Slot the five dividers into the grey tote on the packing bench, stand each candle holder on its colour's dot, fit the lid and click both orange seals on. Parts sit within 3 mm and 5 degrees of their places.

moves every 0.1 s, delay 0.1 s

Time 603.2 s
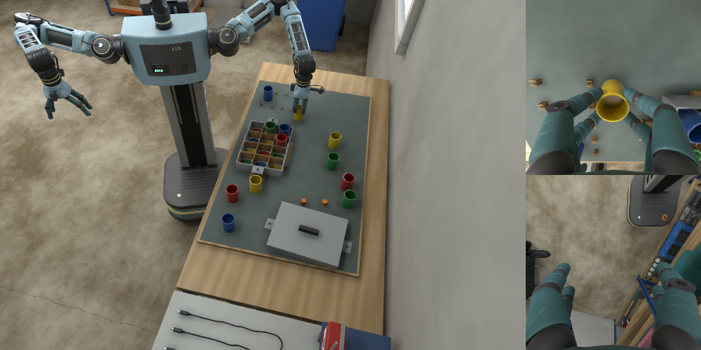C553 R323725494500600500599500513112t519434631i519566631m481566631r481434631e283682558 L542764543500600500478500403025t519520631i519479631m481477631r481520631e518678609

L484454482
L474456470t500490496i500517494m500516494r500484494
L467465461e516507482
L461478454m500516495
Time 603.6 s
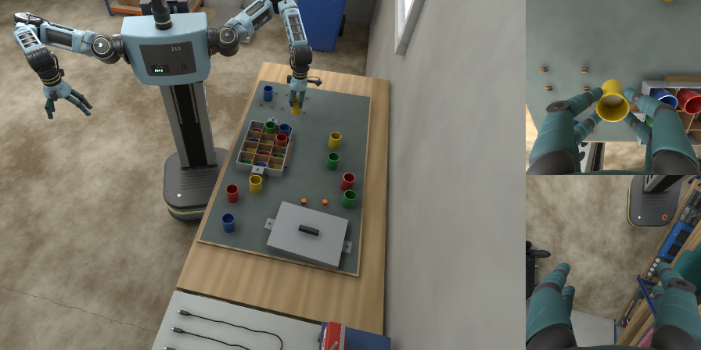C553 R323725495500600500599500513112t519434631i519566631m481566631r481434631e283682558 L536749536500600500478500403025t519520631i519479631m481478631r481520631e517677609

L459487451
L458495451
L457498451
L457501452
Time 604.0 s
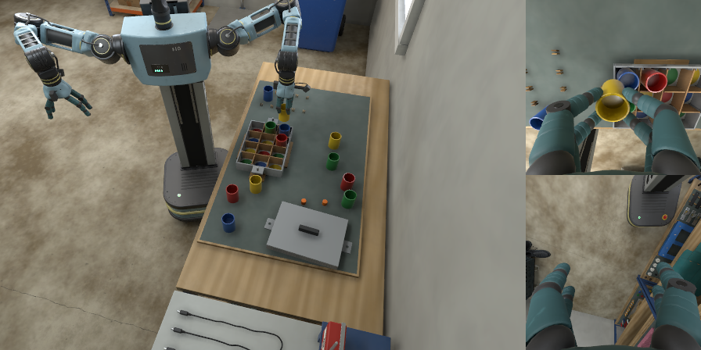C553 R323725494500600500599500513112t519434631i519566631m481566631r481434631e283682558 L522745519500600501478501403024t519519630i519479631m481478631r481520631e526681597

L459502454
L467504463
L477505474
L487504486
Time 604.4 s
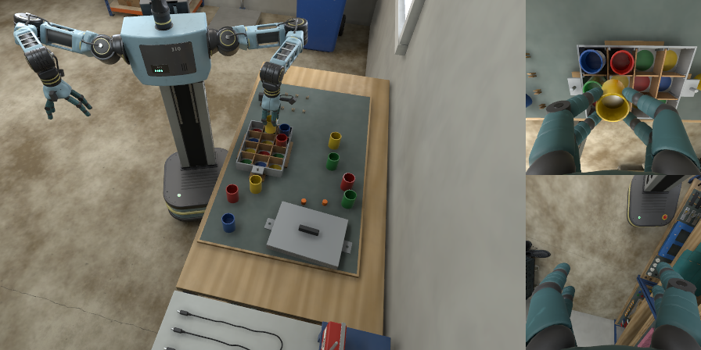C553 R323726494500600500599500513112t519434631i519566631m481566631r481434631e283682559 L508746503500600501478501403024t519519630i519479631m481478631r481520631e535698574

hold
hold
hold
hold
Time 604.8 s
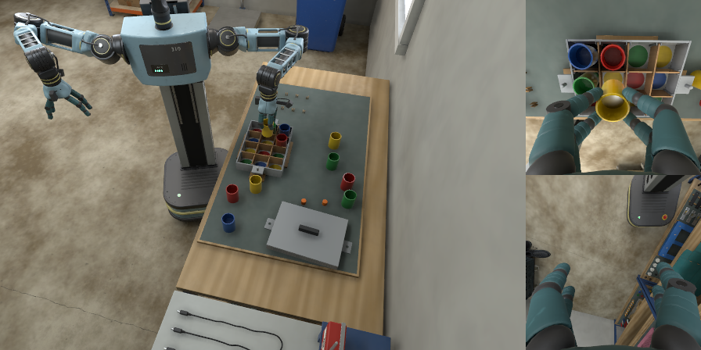C553 R323725494500600500599500513112t519434631i519566631m481566631r481434631e283682559 L506747501500600500478500403024t519519630i519479631m481478631r481520631e535700572

L500510501
L500521502500501500500
L500532502
L500536502
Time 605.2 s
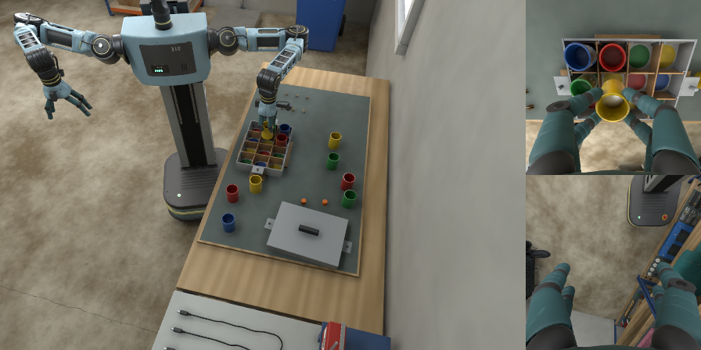C553 R323726494500600500599500513112t519434631i519566631m481566631r481434631e283682559 L506753502500600500477500403024t519519630i519479631m481478631r481520631e535700572

L500534501t499491498i501517494m501517495r501484495
L500528501
L500519501i501517494m501517495r501484495
L499511501t499493498i501513496m501512496r501488496
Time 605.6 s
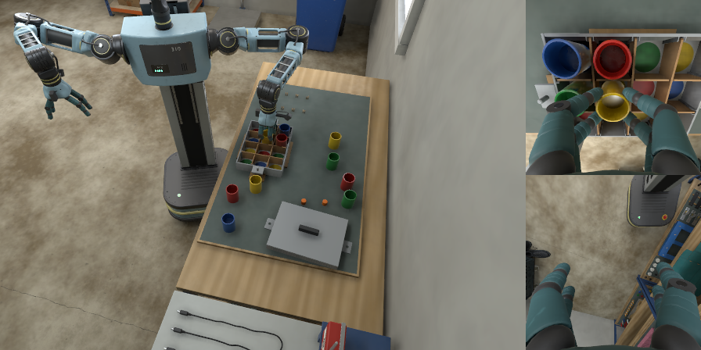C553 R323726494500600500599500513112t519434631i519566631m481566631r481434631e283682559 L506763502500600500477500403024t519520631i519479631m481478631r481520631e535701572

Lt500497499i500504499m500504499r500496499
L499500501t500501500i500499500m500499500r500501500
Lt500503500i500497500m500497500r500503500
Lt500505500i500495500m500495500r500505500
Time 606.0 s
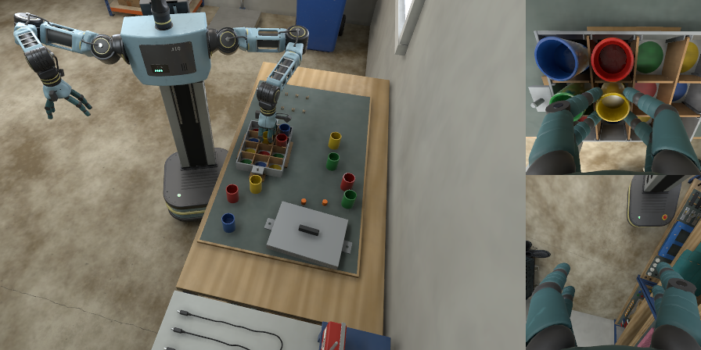C553 R323726494500600500599500513112t519434631i519566631m481566631r481434631e283682559 L506765502500600500477500403027t519521631i519478631m481476631r481522631e535701572

Lt500507500i500494500m500494500r500506500
hold
Lt499503500i500498500m500499500
L501498502m500501500r500501500
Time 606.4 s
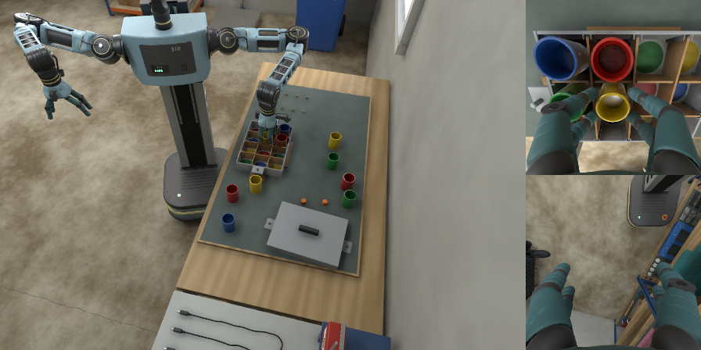C553 R323726494500600500599500513112t519434631i519566631m481566631r481434631e283682559 L506765501500600500477500403040t519528631i519472631m481471631r481527631e535701572

L503490501
L509480501
L524473501m500501500
L541471502t500502500i500498500m500498500r500502500
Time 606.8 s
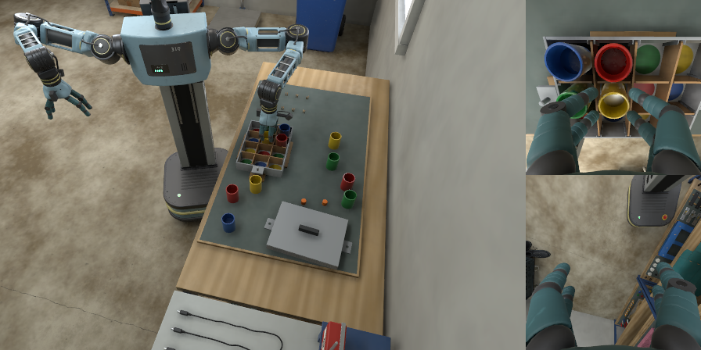C553 R323726494500600500599500513112t519434631i519566631m481566631r481434631e283682559 L510759501500600500477500403040t518528631i519472631m481472631r481528631e535699574

L554476502
L561483503
L564490502
L565494502
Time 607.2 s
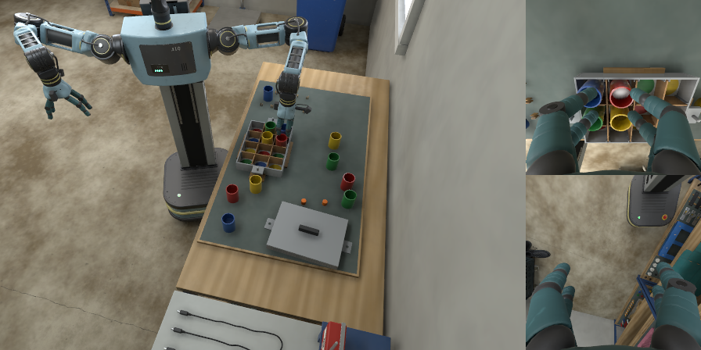C553 R323726494500600500599500513112t519434631i519566631m481566631r481434631e283682559 L530753502499600500477500403043t518530631i519470631m481470631r481529631e534694578

L565497503
L565499503
L565502503
L564504502
